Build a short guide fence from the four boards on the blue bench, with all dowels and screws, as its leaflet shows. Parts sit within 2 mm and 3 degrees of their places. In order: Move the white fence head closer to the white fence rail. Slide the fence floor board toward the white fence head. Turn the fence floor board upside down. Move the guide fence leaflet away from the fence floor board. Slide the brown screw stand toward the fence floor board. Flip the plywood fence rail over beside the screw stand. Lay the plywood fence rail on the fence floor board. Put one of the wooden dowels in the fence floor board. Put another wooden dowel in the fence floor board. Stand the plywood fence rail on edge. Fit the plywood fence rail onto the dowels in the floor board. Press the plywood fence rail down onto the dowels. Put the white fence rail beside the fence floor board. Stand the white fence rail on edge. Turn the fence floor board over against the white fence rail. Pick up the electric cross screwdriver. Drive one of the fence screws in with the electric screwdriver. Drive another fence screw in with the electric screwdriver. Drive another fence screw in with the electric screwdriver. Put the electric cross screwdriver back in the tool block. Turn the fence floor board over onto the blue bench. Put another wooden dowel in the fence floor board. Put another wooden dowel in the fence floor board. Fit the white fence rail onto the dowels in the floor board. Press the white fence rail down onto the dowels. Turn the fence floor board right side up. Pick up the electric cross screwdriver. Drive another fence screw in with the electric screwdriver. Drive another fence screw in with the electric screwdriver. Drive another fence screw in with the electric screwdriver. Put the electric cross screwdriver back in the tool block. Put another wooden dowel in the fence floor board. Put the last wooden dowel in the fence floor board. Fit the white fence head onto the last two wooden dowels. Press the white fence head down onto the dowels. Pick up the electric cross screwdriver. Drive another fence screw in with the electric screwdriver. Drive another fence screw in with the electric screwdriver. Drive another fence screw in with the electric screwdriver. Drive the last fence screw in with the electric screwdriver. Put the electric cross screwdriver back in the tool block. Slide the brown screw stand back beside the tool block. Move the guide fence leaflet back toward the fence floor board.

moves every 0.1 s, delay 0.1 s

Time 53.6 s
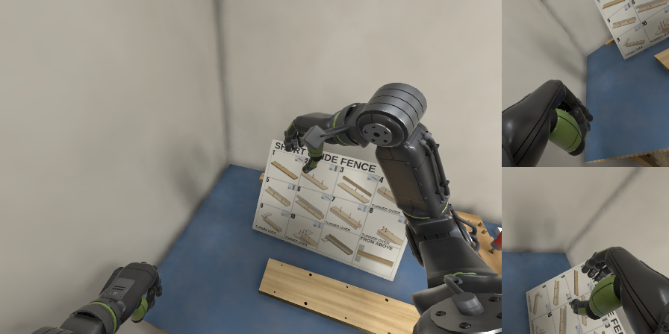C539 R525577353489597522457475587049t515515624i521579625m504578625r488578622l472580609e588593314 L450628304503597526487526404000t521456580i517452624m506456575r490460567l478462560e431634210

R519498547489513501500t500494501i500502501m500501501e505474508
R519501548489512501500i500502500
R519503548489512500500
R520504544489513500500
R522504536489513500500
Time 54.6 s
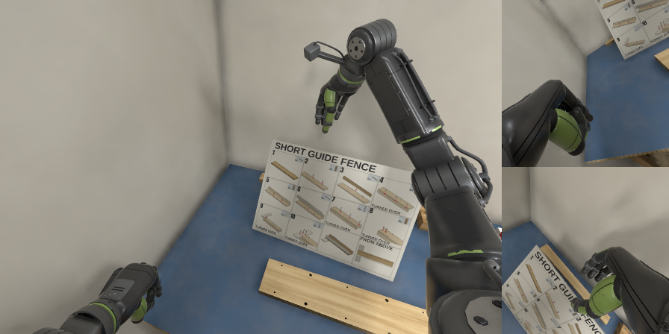C539 R547577389490598481504519598045t515517625i521577625m504577626r488577622l472579609e586571325 L450628303503597526487526404000t521456580i517452624m506456575r490460567l478462560e431634209

R521504494488512500500e506488498
R520511494490511499500e510490495
R518518494492509499500e515492491
R513523495e516498489
R508521496499501500500e513502490
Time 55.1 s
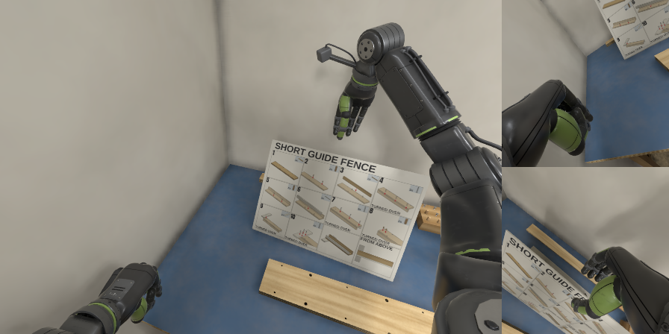C539 R558583386485592465525538589045t515517625i521577625m504577626r488577622l472579609e591565322 L450628303504597526487526404000t521456580i517452624m506456575r490460567l478462560e431634209

R503513497e507501495
hold
hold
hold
hold
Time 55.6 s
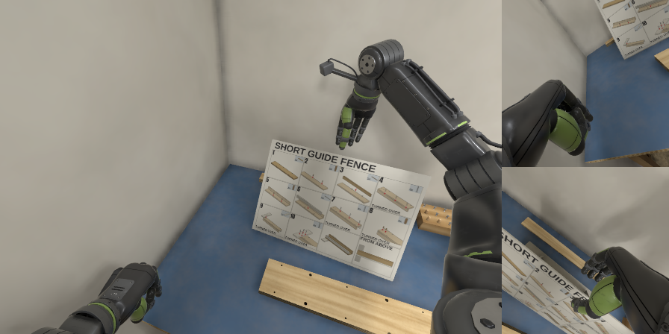C539 R560589386485592464526539589045t515517625i521577625m504577626r488577622l472579609e595566319 L449628303504597526487526404000t521456580i517452624m506456575r490460567l478462560e430634209

hold
R499507495
R499515493
R498516492499500501500
R498513493
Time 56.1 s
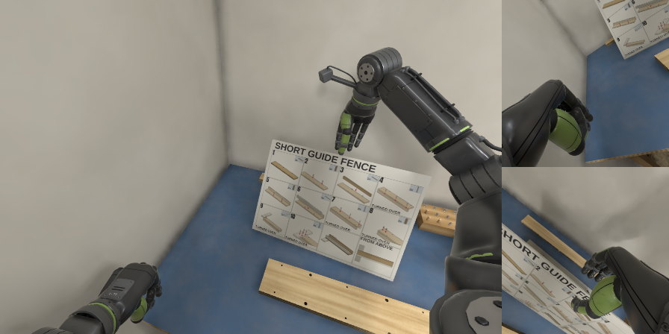C539 R560594384485592464525539588045t515517625i521577625m504577626r488577622l472579609e597567318 L450628303504597526487526404000t521456580i517452624m506456575r490460567l478462560e431634209

R498512494500500500500
R498511494
R497510494
R497509494
R498505496
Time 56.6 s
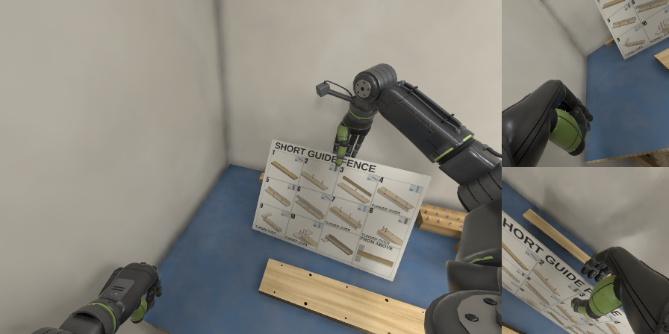C539 R559600381484592463525540588045t515517625i521577625m504577626r488577622l472579609e600568315 L449628304504597526487526404000t521456580i517452624m506456575r490460567l478462560e430634209

hold
hold
Rt500506500i500495500m500494500r500494500l500495500
hold
Rm500494499r500494500l500495500
Rt500505499i500495500m500494499r500494500l500495500
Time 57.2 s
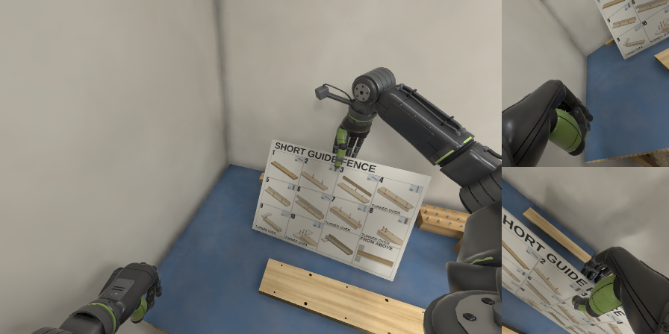C539 R559602381484592463525540588036t515522625i521572625m504572626r488572622l472575609e600568314 L449628304504597526487526404000t521456580i517452624m506456575r490460567l478462560e431634209

Rt500505500m500494500r500494500l500495500
Ri500496500r500494500l500495500
Rt499503500i500495500m500496500r500494500l500495500
Rt499505500m500495500r500494500l500495500
Rt500505500i500495500m500495500r500494499l500495500
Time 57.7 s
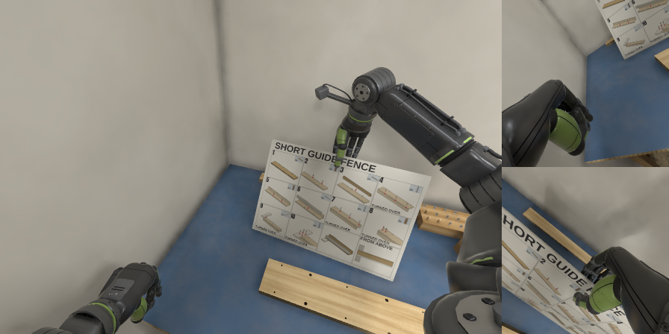C539 R559602381484592463525540588023t515527625i521566625m504565625r488563622l472568609e600568314 L449628304504597526487526404000t521456580i517452624m506456575r490460567l478462560e430634209

Ri500495500m500495500r500494499l500495500
Rt500505500i500495500m500495500r500494500l500495500
Rt500505500i500495500m500495500l500495500
Rt500505500i500495500m500495500r500495500l500495500
Rt500505500i500495500m500495500r500495500l500495500
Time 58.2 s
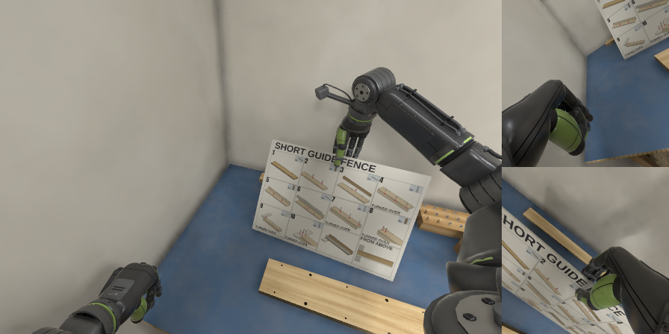C539 R559602381484592463525540588008t515535625i521559625m504557626r488555622l472560609e600568314 L449628304504597526487526404000t521456580i517452624m506456575r490460567l478462560e430634209

Rt500505500i500495500m500495500l501495500
Rt500505500i500495500m500496500r500498500l501495500
Rt500502499i500498499m500499499r500497500l500494500
Rt502523489i499488494m500494496l500496500
Rt506543473i498477488m501488493
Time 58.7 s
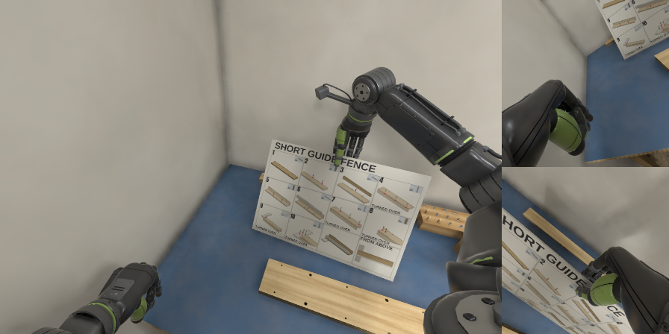C539 R559601381484592463525540588000t515538625i521554626m504553626r487551622l472552609e600568314 L449628303504597526487526404000t521456580i517452624m506456575r490460567l478462560e430634209

Rt510552458i498470482m501484490r502490495
Rt509550460i498470482m500483490
Ri497469481r502488494l501497499
Rt508548462r502489494
Rm500483490
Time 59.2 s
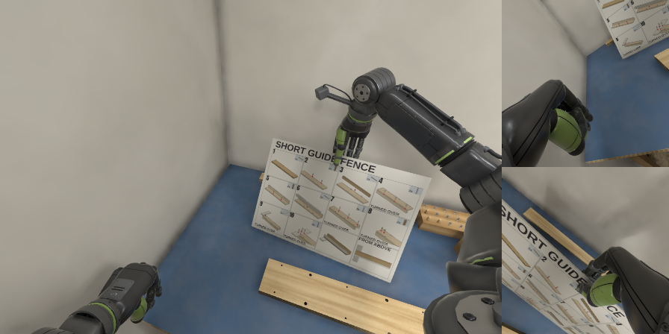C539 R559602381484592463525540588000t516543623i521554625m505552625r487550622l473550609e600568314 L449628303504597526487526404000t521456580i517452624m506456575r490460567l478462560e430634209

R500497499t508549461r502491495
hold
hold
hold
R499491498
R499485498
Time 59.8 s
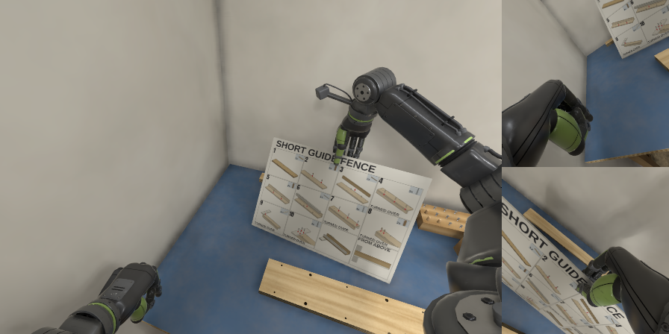C539 R559601381484592464525540588000t517542623i521554625m504552625r487549622l473549609e600568314 L449628303504597526487526404000t521456580i517452624m506456575r490460567l478462560e430634209

R500482498
R500482498
R500481499
R499483499
R499489499t506549462i497468480m501485491r502495497
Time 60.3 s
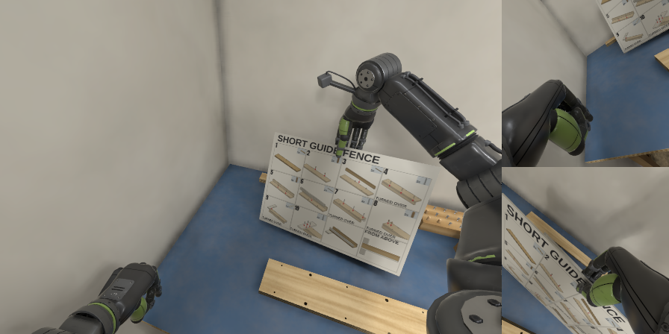C539 R559594381484592464525539588000t517542623i521554625m504551624r487547621l473548608e599567316 L449628303504597526487526404000t521456580i517452624m506456575r490460567l478462560e430634209

R499495498
hold
hold
hold
hold
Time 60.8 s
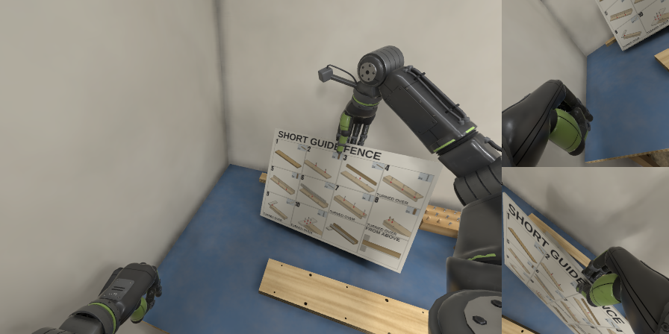C539 R559591381484592464525539588000t517542623i521554625m504551624r488547621l473548608e598566317 L449628303503597526487526404000t521456580i517452624m506456575r490460567l478462560e430634209

hold
hold
hold
R491498498499495500500
R481498498499490500500
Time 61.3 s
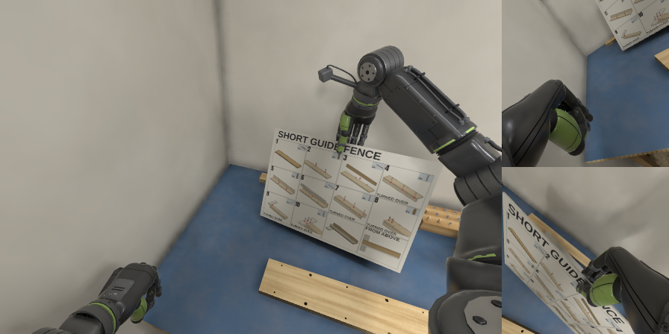C539 R559591381484592464525539588000t517542623i521554625m504551624r489547621l473548608e598566317 L449628303504597526487526404000t521456580i517452624m506456575r490460567l478462560e430634209

R471498498500486500500
R466498498500483500500
R464498498500482500500
R465498498500482500500t505549462
R465498497500481500500
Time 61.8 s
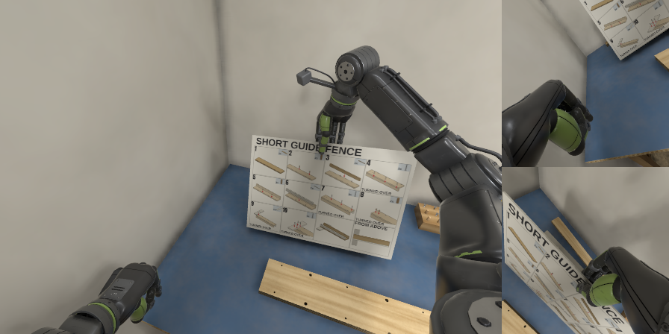C539 R544592380494592460501540592000t517542623i521554625m504550624r489547620l473548608e590569322 L449628303504597526487526404000t521456580i517452624m506456575r490460567l478462560e431634209

R464497497500481500500
R464497497500482500500
R464498498500482500500
R464499498500482500500
R464498497500482500500
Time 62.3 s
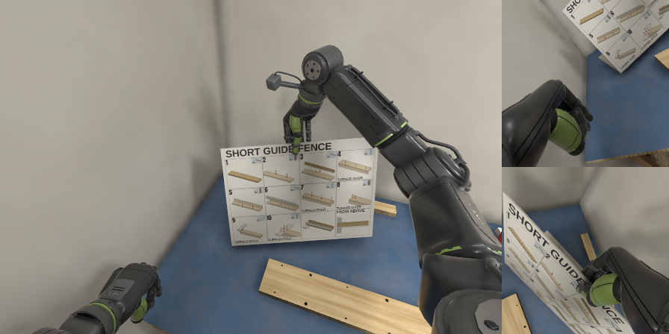C539 R526592380508592461469540587000t517542623i521554625m504550624r489547621l473548608e578570329 L450628303503597526487526404000t521456580i517452624m506456575r490460567l478462560e431634209

R465498497500482500500
R465497497500482500500
R465498497500482500500t504548462i497467479
R464498497500481500500
R464498496500481499500e471492506
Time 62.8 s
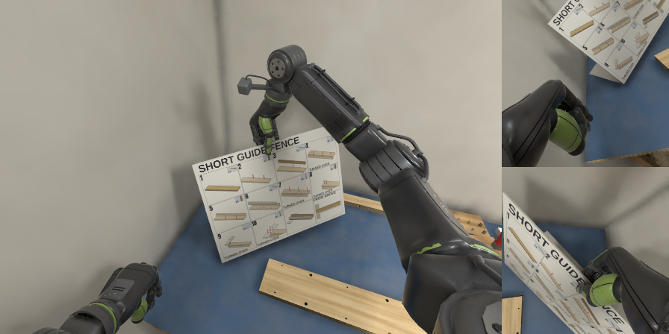C539 R507592379521592466442540571000t517542623i521554625m504550624r489547621l473548608e563570334 L450628303503597526487526404000t521456580i517452624m506456575r490460567l478462560e431634209

R464497496501482499500
R465497497501482500500
R465498497500482500500
R465498497500482500500
R465498496500482500500
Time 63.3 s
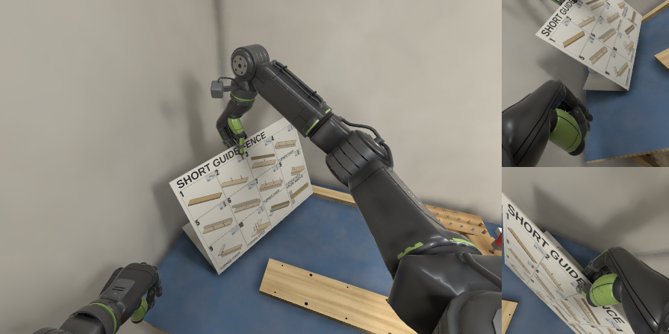C539 R489592378531592475421540547000t517542623i521554625m504551624r488547621l473548608e547566336 L450628303503597526487526404000t521456580i517452624m506456575r490460567l478462560e431634209

R465498496500482500500
R467498496501482500500
R473497497501485500500
R481497497501490500500
R490498498500495500500t504548463r500496498
